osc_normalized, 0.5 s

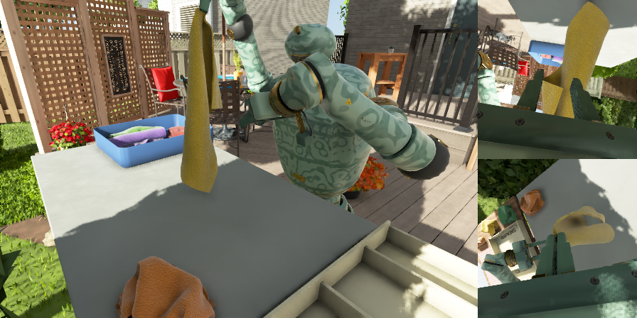R 565 -32 1308, 45 22 -87, -20 -92 -34, 3. L 558 151 1062, -12 -84 -53, 99 -15 1, 39. Base. Camera 975 620 1232, -58 -72 -39, -78 62 1

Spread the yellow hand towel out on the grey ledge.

[-0.013, 0.010, 0.007, -0.158, -0.075, 0.181, 1.00, -0.003, -0.040, 0.006, 0.015, 0.011, -0.030, 0.29, 0.000, 0.000, 0.000]
